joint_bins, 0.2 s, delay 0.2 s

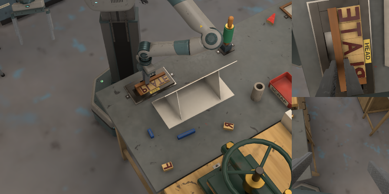R joints -9 129 34 135 -75 56 -124, 489 -278 1400, 52 9 -85, 17 -98 0, 128. L joints 63 44 -106 133 -130 78 37, 362 176 900, 2 -3 -100, 86 52 0, 17. Torso joints 883. Base. Camera 1621 287 2682, -54 -5 -84, -2 100 -5

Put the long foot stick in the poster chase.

128 128 128 128 128 128 128 255 127 127 128 127 127 129 129 0 128 128 128 128
